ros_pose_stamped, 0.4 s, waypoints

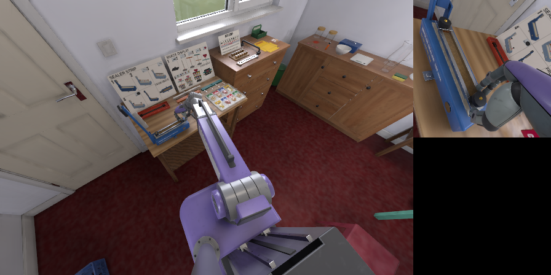R 675 25 86, 0 -1 -100, 67 75 -1, 34, tips 15 23 122, 24 72 123, 7 72 123, -9 31 78, -18 32 70. Base. Camera 20 141 831, 49 -23 -84, -43 -90 0
pose: {position: {x: 0.6753, y: 0.0250, z: 0.0857}, orientation: {x: 0.357, y: 0.934, z: -0.006, w: 0.002}}
gripper: {position: 0.0341}
thumb: {thumb_x: 0.0148, thumb_y: 0.0232, thumb_z: 0.1217}
index: {index_x: 0.0240, index_y: 0.0724, index_z: 0.1234}
middle: {middle_x: 0.0067, middle_y: 0.0721, middle_z: 0.1229}
ring: {ring_x: -0.0085, ring_y: 0.0312, ring_z: 0.0783}
little: {little_x: -0.0180, little_y: 0.0322, little_z: 0.0701}
base: {forward: 0.0000, left: 0.0000, turn_left: 0.000}

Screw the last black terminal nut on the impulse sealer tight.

pose: {position: {x: 0.6756, y: 0.0246, z: 0.0860}, orientation: {x: -0.052, y: 0.999, z: 0.002, w: -0.002}}
gripper: {position: 0.0251}
thumb: {thumb_x: 0.0148, thumb_y: 0.0272, thumb_z: 0.1217}
index: {index_x: 0.0239, index_y: 0.0687, index_z: 0.1234}
middle: {middle_x: 0.0067, middle_y: 0.0660, middle_z: 0.1229}
ring: {ring_x: -0.0086, ring_y: 0.0310, ring_z: 0.0777}
little: {little_x: -0.0175, little_y: 0.0318, little_z: 0.0700}
base: {forward: -0.0001, left: -0.0001, turn_left: 0.000}
